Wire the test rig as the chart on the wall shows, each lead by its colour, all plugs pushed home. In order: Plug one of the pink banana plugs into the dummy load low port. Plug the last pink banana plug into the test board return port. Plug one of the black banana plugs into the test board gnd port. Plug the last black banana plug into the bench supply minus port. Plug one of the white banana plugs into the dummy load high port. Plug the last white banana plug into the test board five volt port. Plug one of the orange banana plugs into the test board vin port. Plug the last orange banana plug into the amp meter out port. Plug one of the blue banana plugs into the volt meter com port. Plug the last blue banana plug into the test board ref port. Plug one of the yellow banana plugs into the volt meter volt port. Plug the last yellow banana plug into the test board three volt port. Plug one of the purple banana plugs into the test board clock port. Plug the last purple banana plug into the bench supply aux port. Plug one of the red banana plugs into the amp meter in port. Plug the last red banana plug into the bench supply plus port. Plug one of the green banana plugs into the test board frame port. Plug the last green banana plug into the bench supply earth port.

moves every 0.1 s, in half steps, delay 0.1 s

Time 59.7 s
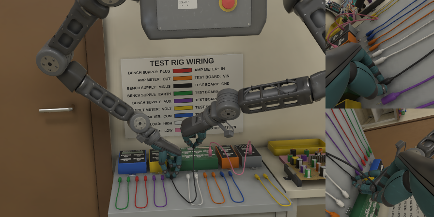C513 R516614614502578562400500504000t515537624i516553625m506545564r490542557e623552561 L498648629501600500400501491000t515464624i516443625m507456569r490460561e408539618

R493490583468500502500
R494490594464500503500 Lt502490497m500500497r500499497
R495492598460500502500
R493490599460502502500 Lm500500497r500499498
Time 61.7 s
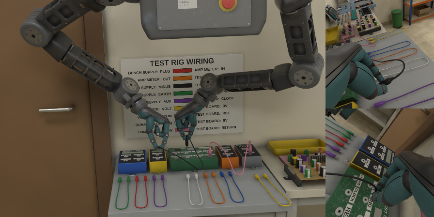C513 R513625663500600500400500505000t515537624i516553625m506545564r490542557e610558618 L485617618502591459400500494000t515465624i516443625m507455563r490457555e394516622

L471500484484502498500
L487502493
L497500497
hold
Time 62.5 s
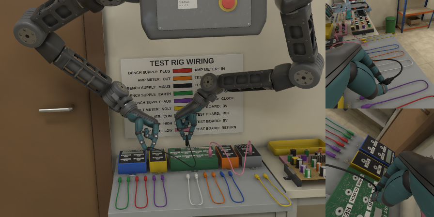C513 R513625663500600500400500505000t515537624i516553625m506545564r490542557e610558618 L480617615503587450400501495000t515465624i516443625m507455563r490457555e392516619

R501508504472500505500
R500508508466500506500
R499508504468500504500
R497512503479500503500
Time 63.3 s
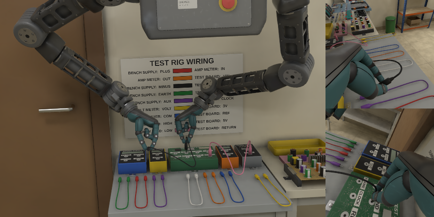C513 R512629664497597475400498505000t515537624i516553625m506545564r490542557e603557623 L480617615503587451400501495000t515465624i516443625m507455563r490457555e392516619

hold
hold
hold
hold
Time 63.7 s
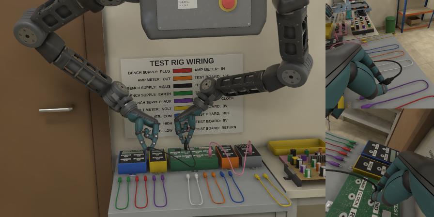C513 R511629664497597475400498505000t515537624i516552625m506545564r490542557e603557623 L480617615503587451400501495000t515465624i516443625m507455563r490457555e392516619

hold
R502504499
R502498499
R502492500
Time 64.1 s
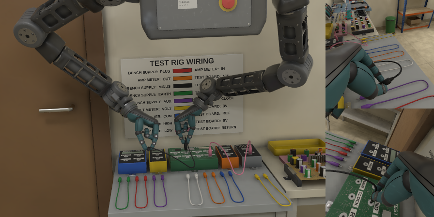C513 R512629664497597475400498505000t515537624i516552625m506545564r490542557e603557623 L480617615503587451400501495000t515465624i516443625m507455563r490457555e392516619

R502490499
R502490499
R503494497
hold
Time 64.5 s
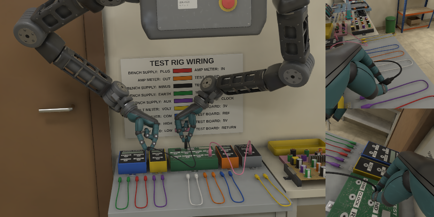C513 R512627664497597475400498505000t515537624i516552625m506545564r490542557e604557623 L480617615503587451400501495000t515465624i516443625m507455563r490457555e392516619

hold
hold
R502506500
R502512500
R500514502
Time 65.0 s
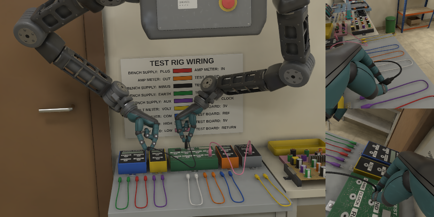C513 R512628664497597475400498505000t515537624i516552625m506545564r490542557e604557623 L480617615503587451400501495000t515465624i516443625m507455563r490457555e392516619

R496510501
R498506501
hold
hold
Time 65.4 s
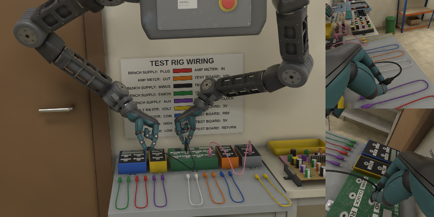C513 R512629664497597475400498505000t515537624i516552625m506545564r490542557e603557623 L480617615503587451400501495000t515465624i516443625m507455563r490457555e392516619

hold
R502512499
R507522498
R507528496
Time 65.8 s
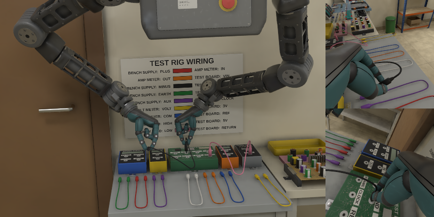C513 R512631664496597475400498505000t516537624i517552625m506545564r490542557e603558623 L480617615503587451400501495000t515465624i516443625m507455563r490457555e392516619

R505526495
R506530493
R508532492
R506526491
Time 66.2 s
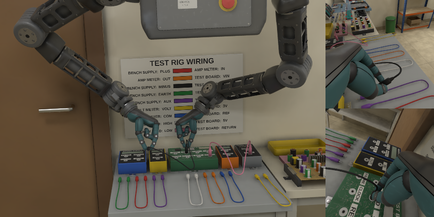C513 R512633665496597475400497506000t516537624i517552625m506545564r490542557e602558623 L480617615503587451400501495000t515465624i516443625m507455563r490457555e393516619

hold
hold
R502512490t499507498i501493498m500499501r500500501
R500502494t499503499i500498499m500499503r500499503
R499500496t499495500i499507500r500499505
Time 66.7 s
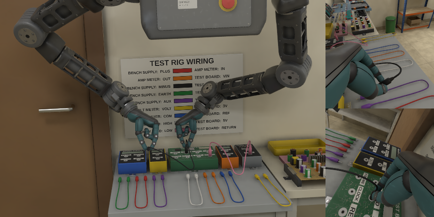C513 R512633665497597475400498505000t515537624i516553625m506544566r490542559e602558623 L480617615503587451400501495000t515465624i516443625m507455563r490457555e392516619

R499494498t500490500i499513500m500499507r500499506
R498470500t500490500i499514500m500500505r500499506
R498442501502500500500i499509500m500501504
R496422493508500500500t500498500m500500502
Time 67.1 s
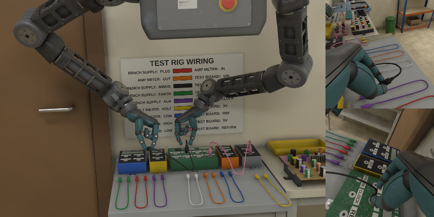C513 R512624665497597476400498505014t515527624i515567625m506544572r490540565e604557623 L480617615503587451400501495000t515465624i516443625m507455563r490457555e392516619

R494418474516500500500m500500502r500500501
R490436444527498499500
R486456424535498499500i500499500m500500501
R484474411537498499500
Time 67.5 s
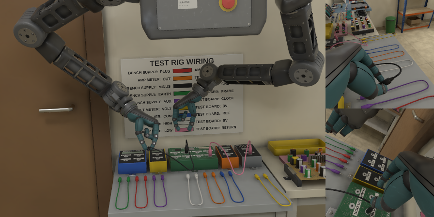C513 R510613656497600494400498504014t515527624i515567625m506544574r490540566e613557617 L480617615503587451400501495000t515465624i516443625m507455563r490457555e392516619

R485482407537498499500
R485486407538496497500
R482488409538496497500
R482488409539498500500
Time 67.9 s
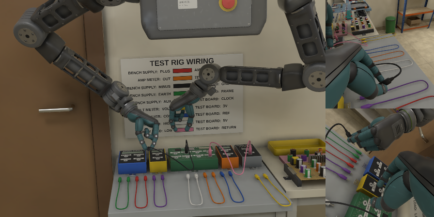C513 R507609637498598520400498502013t515527624i515567625m506544574r490540566e617559602 L480617615503587450400501495000t515465624i516443625m507455563r490457555e392516619

R484488409539498500500
R486490410540498498500
R484490411540498498500
R484488409540498498500
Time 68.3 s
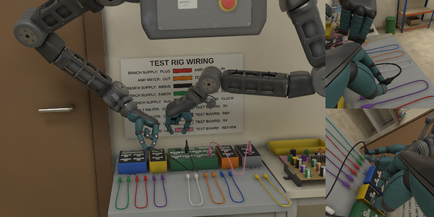C513 R503606619498588547400498500013t515527624i515567625m506544574r490540566e617560582 L480617615503587450400501495000t515465624i516443625m507455563r490457555e392516619

R479488412540496498500
R468492417540496498500
R453494428540498498500
R434498450539498500500
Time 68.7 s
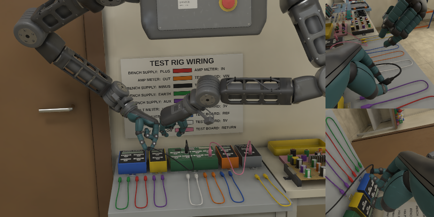C513 R497603602498572569400499498013t515527624i515567625m506544574r490540566e611558563 L480617615503587450400501495000t515465624i516443625m507455563r490457555e392516619

R422504474539498500500
R425520493535498499500
R438534501529498499500
R465540508517498498500
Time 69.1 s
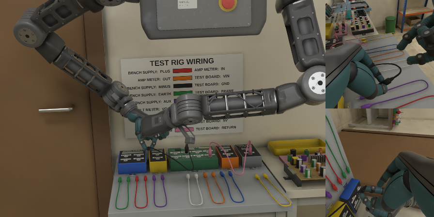C513 R482606599497553585400500497013t515527624i515567625m506544574r490540566e596561561 L480617615503587450400500496000t515465624i516443625m507455563r490457555e392516619

R487534509
R499522506
R501508502
hold
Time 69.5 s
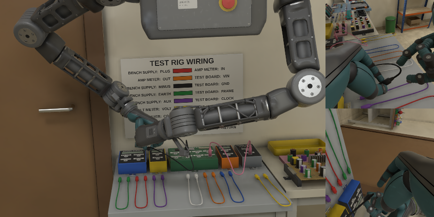C513 R480611601497550586400501496013t515527624i515567625m506544574r490540566e593562563 L480617615503587451400501495000t515465624i516443625m507455563r490457555e392516619

hold
R499514527t500505500i500496500
R498528549
R497522543i500495500
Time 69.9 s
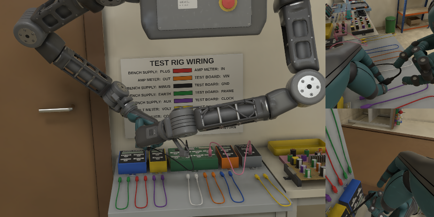C513 R480614606497550586400501496009t515530624i515564625m506544574r490540566e593563565 L480617615503587450400501495000t515465624i516443625m507455563r490457555e392516619

Rt500504500i501495500
Rt500504500i501495500
Rt500504500i501495500
Rt499504500i500495500
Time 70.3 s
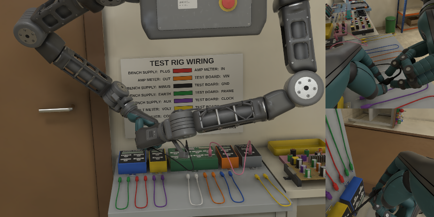C513 R480615607497551586400501496001t515535624i516558626m506544574r490540566e592564566 L480617615503587451400501495000t515465624i516443625m507455563r490457555e392516619

Rt499504500i500495500
Rt500504500i499500500
Rt500501499i500497499
Rt501506498i502492498m500500499r500500499
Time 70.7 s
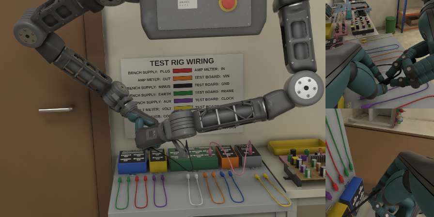C513 R480615607497551586400501496000t515538625i516557626m506544574r490540566e592564566 L480617615503587451400501495000t515464624i516443625m507455563r490457555e392516619

Rt501508497i502489497m500500497r500500497
hold
Rm500500497r500500497
Rm500500497r500500497 Lt500492498i501507498
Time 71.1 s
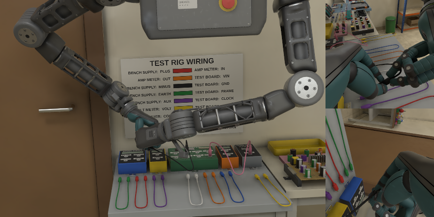C513 R480615607497551586400501496000t515538624i517555626m506544571r490540563e592564566 L480617615503587451400501495000t515464624i516443625m507455563r490457555e392516619

Rm500500497 Lt500497499i500502499
Rm500500497r500500497 Lt500501500i500499500
Lt501504500i500497500
Rm500500497r500501497 Lt501504500i500497500
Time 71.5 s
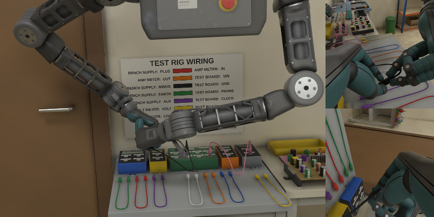C513 R480615607497551586400501496000t515538624i517555626m506544567r490540559e592564566 L480617615503587450400501495003t515466624i516440626m507455563r490457555e392516619

hold
Lt500501500
Rm500501498r500501499
hold
L500500502
L499496504
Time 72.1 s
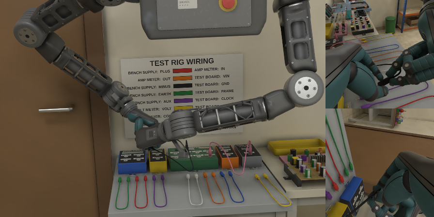C513 R480615607497551586400501496000t515538624i517554626m507545564r490542557e592564566 L480617615503587450400501495007t516468624i516438626m507455563r490457555e392516619

L499482510
L496468517m500500501r500500501
L471468515m500499503r500502505
L443480506m500501506r500503506
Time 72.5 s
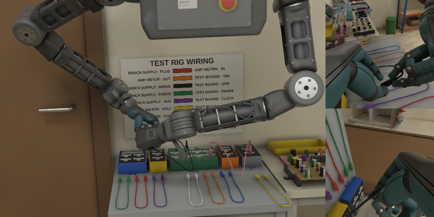C513 R480615607497551586400501496000t515538624i517554626m507545564r490542557e592564566 L479613618503587451400501496007t516468624i516438626m507455564r490457556e390512617

R497500503498500501500 L422498490502500500500m499501504r500502506e469468453
R497498514494500500500 L416510482506500501500m499501506r500500505e470468449
R492496537482500499500e495504511 L424514482506500501500t499500500m500501505r500500504
R486492561469500498500e490508522 L436512484504500501500m500501504
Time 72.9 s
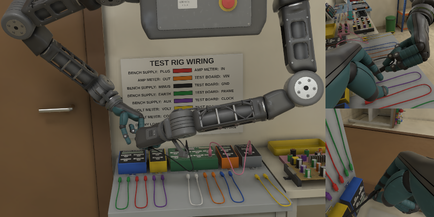C513 R479615610497556583400501496000t515538624i517554626m507545564r490542557e592564567 L461613615502588453400500495006t515468624i516438626m506456572r490460565e384506607

R485488575461500498500e484512539 L444512486506500501500m500500502
R484488577459500498500e481514557 L446512486506500501500
R483488574459500500500e479514573 L444512486504502499500
R483490574461500500500e475512582 L445510488504502499500m500500501
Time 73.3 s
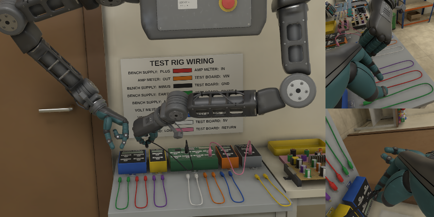C513 R476613624498574567400501496000t515538624i517554626m507545564r490542557e588567578 L451615613502590456400500495006t515468624i516438626m506457574r490460566e382503600

R485492564463500499500 L452510488504500501500
R486492556467500500500 L462508488504500501500
R487494559467500500500 L475504494
R487494567465500499500 L490502499
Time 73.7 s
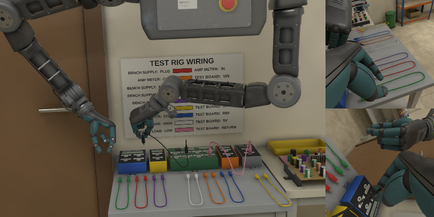C513 R473612636498589546400500495000t515538624i517554626m507545564r490542557e583567593 L441617610502591459400500496006t515468624i516438626m506457574r490460566e381501596

R485492575461500498500
R483494574459500498500 L500500500
R483504574459500500500
R484516570461500500500e466468592
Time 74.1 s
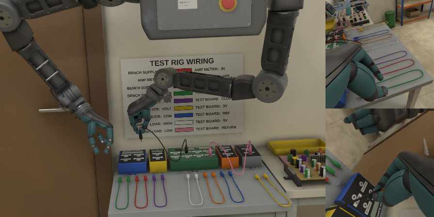C513 R470612651500598521400501495000t515538624i517554626m507545564r490542557e574564610 L441617610502591459400500496006t515468624i516438626m506457574r490460566e381501596

R489536557469502500500e478464592
R494550546480502499500e485466575
R498554524e491476549
R499540512498500501500e498484532
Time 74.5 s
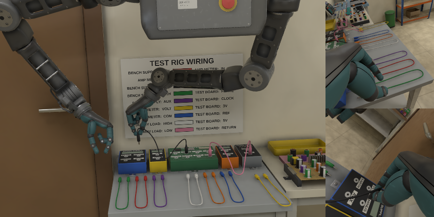C513 R468620661501600501400501496000t515538624i517554626m507545564r490542557e570557626 L441617610502591459400500496006t515468624i516438626m506457574r490460566e381501596

R500522502e500492515
hold
hold
R500500500
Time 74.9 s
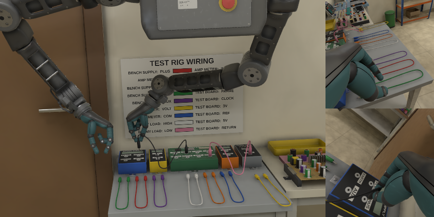C513 R467624662500600501400500495000t515538624i517554626m507545564r490542557e570556628 L441617610502591459400500496006t515468624i516438626m506457574r490460566e381501596

hold
hold
R500502498
R501508494498500501500
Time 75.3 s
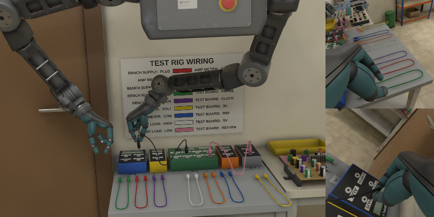C513 R467624662500600501400500495000t515538624i517554626m507545564r490542557e570556628 L441617610502591459400500496006t515468624i516438626m506457574r490460566e381501596

R502516492e503498505
R499518496e499494512
R495516503e495492513
R493514504e491492512
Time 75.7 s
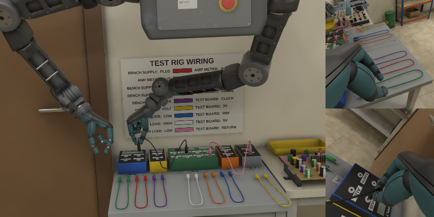C513 R467627661499600500400499495000t515538624i517554626m507545564r490542557e570556629 L441617610502591459400500496006t515468624i516438626m506457574r490460566e381501596

R493512502e493492511
R498506501e496494507
hold
hold
